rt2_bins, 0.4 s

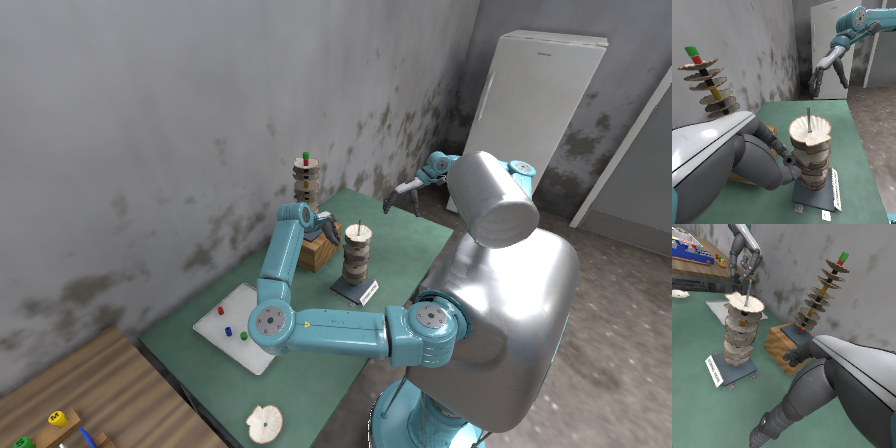R 431 -253 267, -17 25 -95, 83 55 0, 96, tips 15 -13 123, 24 106 124, 7 106 125. L 475 68 304, -38 -32 -87, -65 76 0, 4, tips 15 -33 124, 16 -59 126, 7 -44 63. Base. Camera 5 625 930, 51 -60 -61, -74 -67 4

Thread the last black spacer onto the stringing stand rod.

0 128 128 128 128 128 128 0 128 128 128 128 128 128 128 128 128 124 73 164 128 128 107 255 128 128 128 128 128 128 128 128 128 128 128 128
